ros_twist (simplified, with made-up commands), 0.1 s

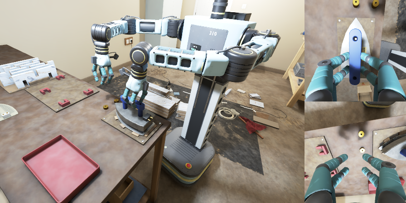R 550 -285 139, 12 1 -99, -6 100 0, 32, tips 18 -24 131, 19 24 131, -19 24 131, -19 -24 131. L 533 -52 120, 3 -17 -98, -98 -21 0, 18, tips 19 17 129, 19 -18 130, -19 -18 131, -19 17 130. Base. Camera 862 370 491, -60 -57 -57, -71 70 5

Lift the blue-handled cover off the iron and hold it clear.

right_twist: {linear: {x: 0.000, y: 0.000, z: 0.000}, angular: {x: 0.00, y: 0.00, z: 0.00}}
right_gripper: {position: 0.032}
right_thumb: {thumb_x: 0.000, thumb_y: 0.000, thumb_z: 0.000}
right_index: {index_x: 0.000, index_y: 0.000, index_z: 0.000}
right_middle: {middle_x: 0.000, middle_y: 0.000, middle_z: 0.000}
right_ring: {ring_x: 0.000, ring_y: 0.000, ring_z: 0.000}
left_twist: {linear: {x: 0.001, y: -0.007, z: 0.120}, angular: {x: 0.00, y: 0.00, z: 0.00}}
left_gripper: {position: 0.003}
left_thumb: {thumb_x: 0.000, thumb_y: 0.000, thumb_z: 0.000}
left_index: {index_x: 0.000, index_y: 0.000, index_z: 0.000}
left_middle: {middle_x: 0.000, middle_y: 0.000, middle_z: 0.000}
left_ring: {ring_x: 0.000, ring_y: 0.000, ring_z: 0.000}
cmd_vel: {linear: {x: 0.000, y: 0.000}, angular: {z: 0.00}}
